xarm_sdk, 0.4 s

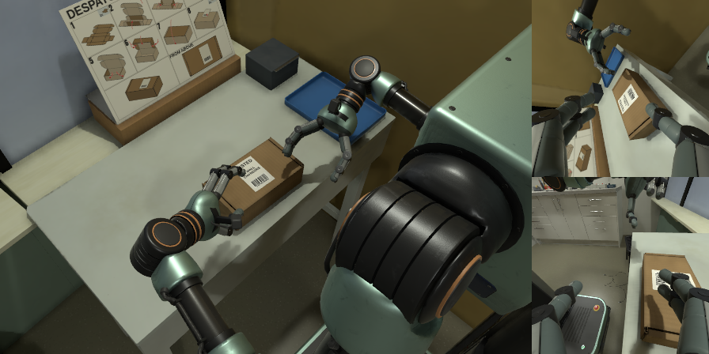R 399 -61 144, -17 88 -45, 98 19 0, 105, tips 0 -61 145, 12 60 146, -12 60 146. L 424 138 190, 22 -87 -45, -44 33 -84, 69, tips 0 44 146, 12 -42 147, -12 -42 147. Base. Camera 28 465 926, 42 -43 -80, -69 -72 3
right.set_servo_cartesian([398.9, -60.5, 143.8, 179.8, -63.4, 101.0])
right.set_gripper_position(705)
right.move_thumb(0.0, -61.5, 145.2)
right.move_index(11.5, 60.2, 146.3)
right.move_middle(-11.5, 60.2, 146.1)
left.set_servo_cartesian([424.0, 138.4, 189.7, -118.3, -18.1, -156.3])
left.set_gripper_position(466)
left.move_thumb(0.0, 43.8, 145.6)
left.move_index(11.5, -42.4, 146.7)
left.move_middle(-11.5, -42.4, 146.8)
base.move(0.0, 0.0, 0.0)

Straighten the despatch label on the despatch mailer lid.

right.set_servo_cartesian([393.0, -122.2, 169.7, 180.1, -63.8, 100.9])
right.set_gripper_position(703)
right.move_index(11.5, 59.9, 146.4)
right.move_middle(-11.5, 59.5, 146.3)
left.set_servo_cartesian([424.1, 137.9, 189.4, -118.4, -18.1, -156.3])
left.set_gripper_position(470)
left.move_thumb(0.0, 43.7, 145.6)
left.move_index(11.5, -42.7, 146.7)
left.move_middle(-11.5, -42.8, 146.8)
